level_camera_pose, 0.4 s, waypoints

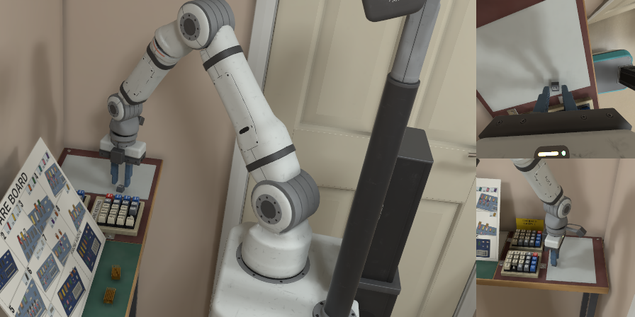R -188 943 1421, 0 100 0, 97 0 -23, 24. Base. Camera 977, 7 51 86, 99 -13 0
R453736605500600500597500477024 B500500500

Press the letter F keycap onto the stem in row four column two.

R453739605500600500597500476024
